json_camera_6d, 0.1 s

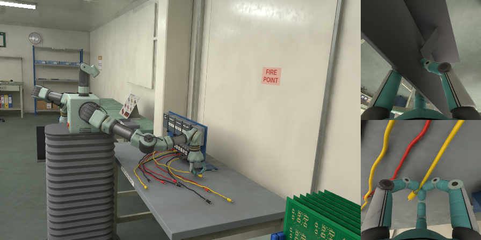R 94 327 1759, 5 99 11, 58 -12 81, 5, tips 0 -11 132, 9 6 131, -6 6 131. L -970 99 2509, -17 90 39, 40 43 -81, 0, tips 0 7 146, 5 -6 146, -4 -6 145. Base. Camera 650, 6 -98 -18
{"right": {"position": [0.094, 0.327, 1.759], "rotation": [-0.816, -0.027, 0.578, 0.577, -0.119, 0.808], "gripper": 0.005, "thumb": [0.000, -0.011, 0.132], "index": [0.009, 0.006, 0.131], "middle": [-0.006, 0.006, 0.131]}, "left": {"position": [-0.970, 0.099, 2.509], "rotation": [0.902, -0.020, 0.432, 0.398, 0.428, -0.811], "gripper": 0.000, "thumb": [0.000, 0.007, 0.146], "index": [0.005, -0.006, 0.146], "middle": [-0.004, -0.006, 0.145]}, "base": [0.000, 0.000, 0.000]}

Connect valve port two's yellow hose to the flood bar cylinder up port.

{"right": {"position": [0.091, 0.299, 1.757], "rotation": [-0.814, -0.028, 0.580, 0.578, -0.117, 0.807], "gripper": 0.000, "thumb": [0.000, -0.008, 0.130], "index": [0.007, 0.004, 0.129], "middle": [-0.004, 0.002, 0.129]}, "left": {"position": [-0.969, 0.096, 2.508], "rotation": [0.902, -0.021, 0.431, 0.397, 0.431, -0.810], "gripper": 0.058, "thumb": [0.000, -0.031, 0.114], "index": [-0.035, 0.020, 0.097], "middle": [0.034, 0.020, 0.099]}, "base": [0.000, 0.000, 0.000]}
